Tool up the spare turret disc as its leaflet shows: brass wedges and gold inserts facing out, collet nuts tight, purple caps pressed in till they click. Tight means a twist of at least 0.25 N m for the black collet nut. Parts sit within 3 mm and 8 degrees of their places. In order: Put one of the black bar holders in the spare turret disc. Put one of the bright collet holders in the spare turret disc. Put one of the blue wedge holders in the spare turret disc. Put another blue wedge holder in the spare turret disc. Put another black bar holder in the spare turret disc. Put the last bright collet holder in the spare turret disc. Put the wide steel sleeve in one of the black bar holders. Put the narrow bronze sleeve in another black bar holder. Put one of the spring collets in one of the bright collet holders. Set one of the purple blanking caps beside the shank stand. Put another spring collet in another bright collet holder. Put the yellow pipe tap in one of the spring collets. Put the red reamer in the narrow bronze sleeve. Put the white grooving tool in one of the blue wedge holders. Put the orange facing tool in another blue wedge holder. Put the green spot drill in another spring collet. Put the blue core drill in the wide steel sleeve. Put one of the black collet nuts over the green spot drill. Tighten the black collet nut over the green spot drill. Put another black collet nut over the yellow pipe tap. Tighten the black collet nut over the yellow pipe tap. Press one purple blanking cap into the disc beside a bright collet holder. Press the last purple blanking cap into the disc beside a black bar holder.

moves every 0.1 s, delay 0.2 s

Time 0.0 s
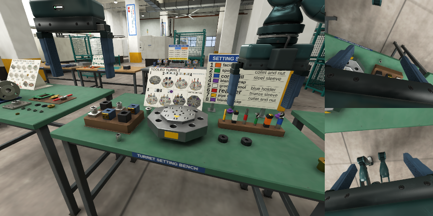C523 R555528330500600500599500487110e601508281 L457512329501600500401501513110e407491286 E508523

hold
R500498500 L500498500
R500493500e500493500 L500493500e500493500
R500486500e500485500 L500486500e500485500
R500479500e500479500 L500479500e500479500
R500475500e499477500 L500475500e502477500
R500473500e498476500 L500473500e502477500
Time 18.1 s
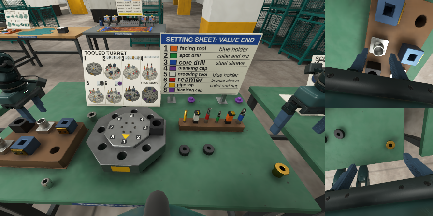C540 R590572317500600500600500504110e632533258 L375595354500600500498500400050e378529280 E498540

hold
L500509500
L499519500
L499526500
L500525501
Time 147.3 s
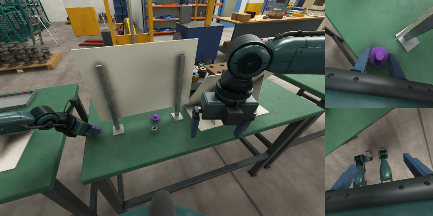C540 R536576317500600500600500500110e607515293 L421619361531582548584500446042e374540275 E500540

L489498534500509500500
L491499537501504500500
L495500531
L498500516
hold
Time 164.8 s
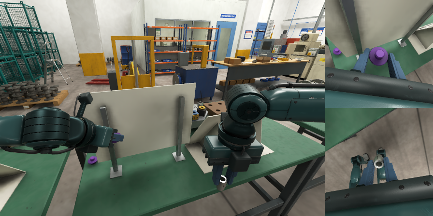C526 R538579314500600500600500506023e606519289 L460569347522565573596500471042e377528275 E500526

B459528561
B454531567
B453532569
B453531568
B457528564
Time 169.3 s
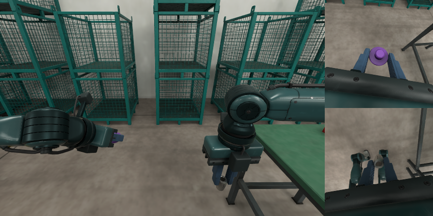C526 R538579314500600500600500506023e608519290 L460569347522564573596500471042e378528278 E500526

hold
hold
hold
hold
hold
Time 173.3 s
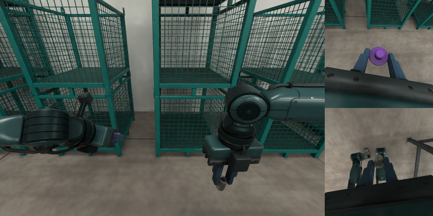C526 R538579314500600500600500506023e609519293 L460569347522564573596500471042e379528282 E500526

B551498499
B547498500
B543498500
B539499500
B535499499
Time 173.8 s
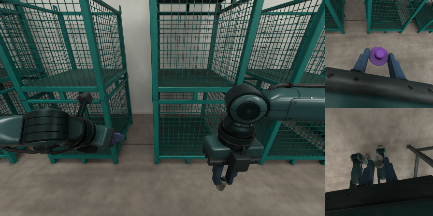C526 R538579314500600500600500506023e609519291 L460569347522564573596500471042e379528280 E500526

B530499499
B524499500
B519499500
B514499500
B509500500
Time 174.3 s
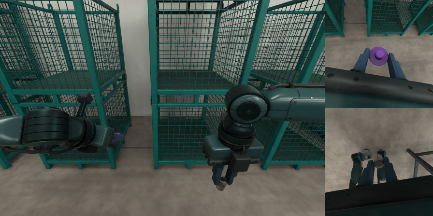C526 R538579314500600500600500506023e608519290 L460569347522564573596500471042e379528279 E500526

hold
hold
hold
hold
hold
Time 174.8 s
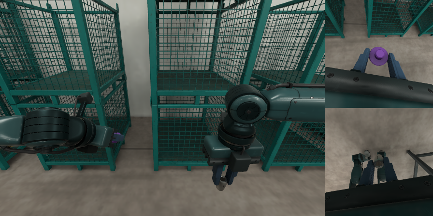C526 R538579314500600500600500506023e609519290 L460569347522564573596500471042e379528278 E500526

hold
hold
B501500499
B504500495
B510500489
B516500483
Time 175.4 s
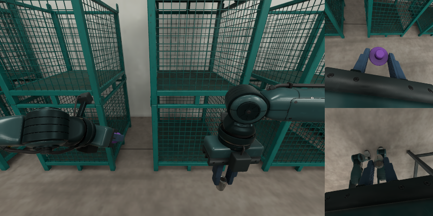C526 R538579315500600500600500506023e609519290 L460569347522564573596500471042e379528279 E500526

B522500477
B527499471
B533499465
B538499460
B543498454
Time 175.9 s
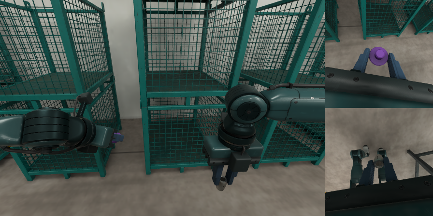C526 R538579315500600500600500506023e609519290 L460569347522564573596500471042e379528279 E500526

B547498449
B552498444
B556497440
B560496436
B563496433
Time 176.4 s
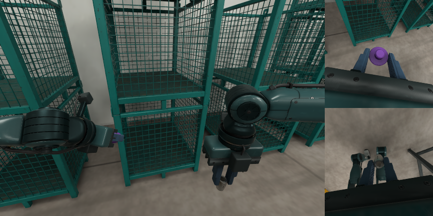C526 R538579314500600500600500506023e609519290 L460569347522564573596500471042e379528279 E500526

B566496429
B568496426
B571495424
B573495422
B574495420
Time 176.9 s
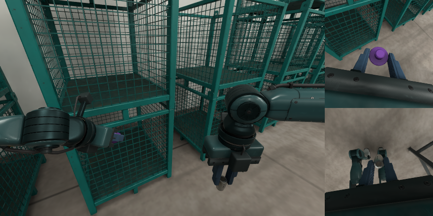C526 R538579314500600500600500506023e609519290 L460569347522564573596500471042e379528278 E500526

B575495419
B576494418
B577494418
B576495418
B575495419
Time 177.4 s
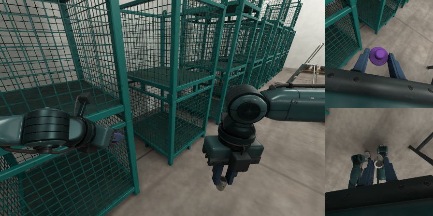C526 R538579314500600500600500506023e609519289 L460569347522564573596500471042e379528278 E500526

B574495420
B573495422
B570495424
B568495427
B565496430
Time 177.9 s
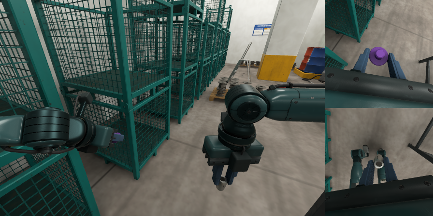C526 R538579314500600500600500506023e609519289 L460569347522565573596500471042e379528278 E500526

B562497433
B559497437
B555497441
B551498446
B546498450
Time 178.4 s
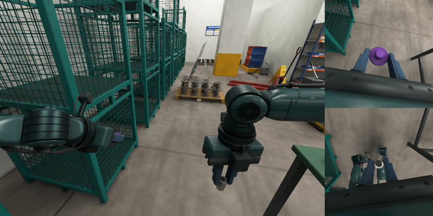C526 R538579314500600500600500506023e609519289 L460569347522564573596500471042e379528278 E500526

B541498455
B536499461
B531499467
B526500472
B520500478
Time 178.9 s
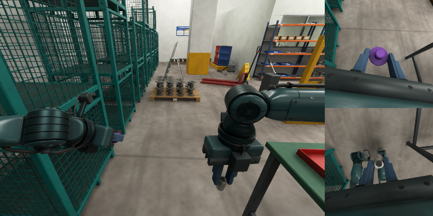C526 R538579314500600500600500506023e609519289 L460569347522564573596500471042e379528278 E500526

B515500484
B509500491
hold
B504500499
B509500500
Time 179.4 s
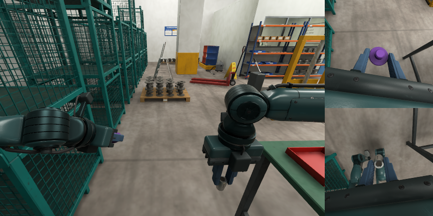C526 R538579314500600500600500506023e608519289 L460569347522564573596500471042e379528278 E500526

B516500500
B523500500
B530500500
B536500500
B541500499
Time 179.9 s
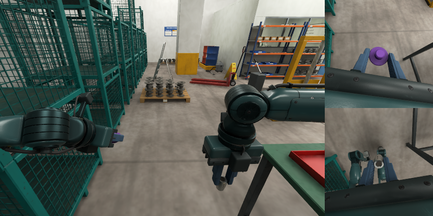C526 R538579315500600500600500506023e609519290 L460569347522564573596500471042e379528279 E500526

B546500499
B551500500
B555500500
B559500500
B563500499
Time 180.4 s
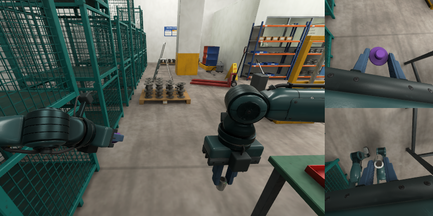C526 R538579314500600500600500506023e609519290 L460569347522564573596500471042e379528278 E500526

B567500499
B570500500
B572500500
B574500500
B575500499
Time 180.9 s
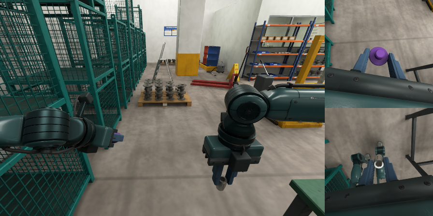C526 R538579314500600500600500506023e609519289 L460569347522564573596500471042e379528278 E500526

B575500499
B575500499
B575500500
B574500500
B572500500
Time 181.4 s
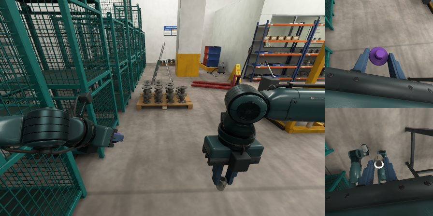C526 R538579314500600500600500506023e608519290 L460569347522564573596500471042e379528278 E500526

B569500500
B566500500
B563500499
B560500499
B556500500
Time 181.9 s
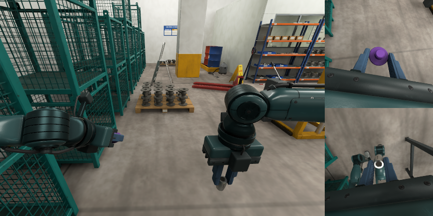C526 R538579314500600500600500506023e609519289 L460569347522564573596500471042e379528278 E500526

B551500500
B545500500
B540500499
B535500500
B529500500
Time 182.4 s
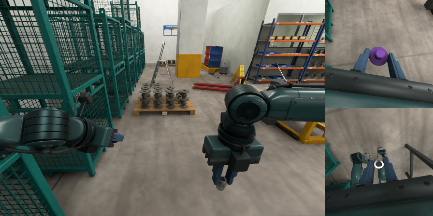C526 R538579314500600500600500506023e608519289 L460569347522564573596500471042e379528278 E500526

B522500500
B515500500
B509500500
hold
hold
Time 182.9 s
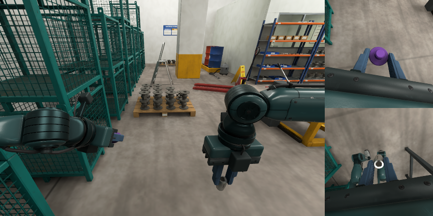C526 R538579314500600500600500506023e608519289 L460569347522564573596500471042e379528278 E500526

hold
hold
hold
hold
B504500496
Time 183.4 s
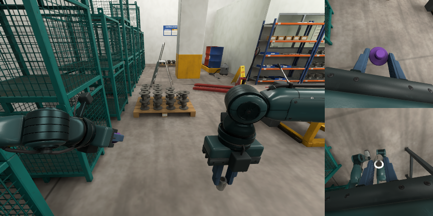C526 R538579314500600500600500506023e608519289 L460569347522564573596500471042e379528278 E500526

B509500491
B515501484
B521501478
B527501472
B532501467
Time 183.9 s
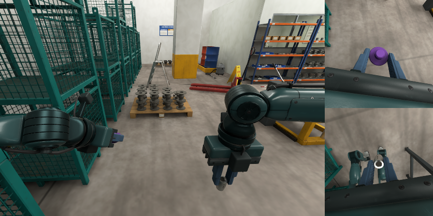C526 R538579315500600500600500506023e609519290 L460569347522564573596500471042e379528279 E500526

B537501462
B542500457
B547500451
B551500446
B555500442
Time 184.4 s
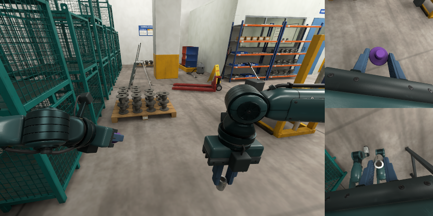C526 R538579314500600500600500506023e609519290 L460569347522564573596500471042e379528279 E500526

B559500439
B563500435
B566500431
B568499428
B571499426
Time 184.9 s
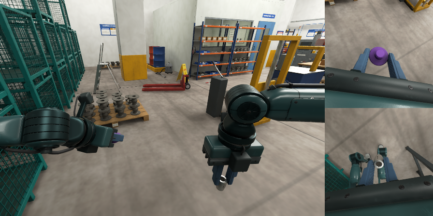C526 R538579314500600500600500506023e609519289 L460569347522564573596500471042e379528278 E500526

B573499424
B574499422
B575498421
B576498421
B577499420
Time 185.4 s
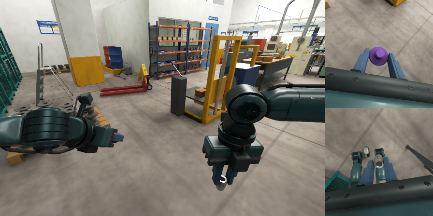C526 R538579314500600500600500506023e609519289 L460569347522564573596500471042e379528278 E500526

B576499420
B575499421
B574499423
B573499425
B571499427
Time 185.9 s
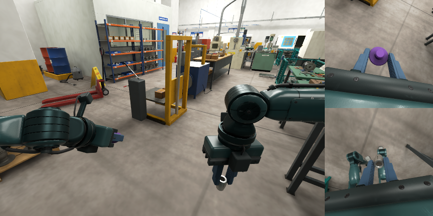C526 R538579314500600500600500506023e609519289 L460569347522564573596500471042e379528278 E500526

B568499429
B565499432
B561500435
B558500439
B554500443
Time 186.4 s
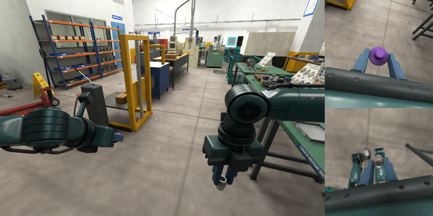C526 R538579314500600500600500506023e609519289 L460569347522564573596500471042e379528278 E500526

B550500448
B546501452
B541501457
B536501463
B530501469
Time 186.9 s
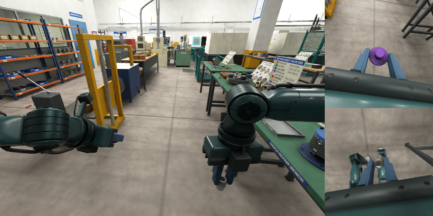C526 R538579314500600500600500506023e609519289 L460569347522564573596500471042e379528278 E500526

B525501474
B519501479
B514500485
B508500492
hold
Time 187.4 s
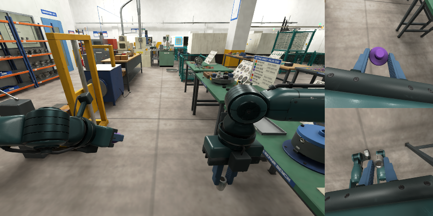C526 R538579314500600500600500506023e609519289 L460569347522564573596500471042e379528278 E500526

hold
hold
B503500500
B508500499
B514500499
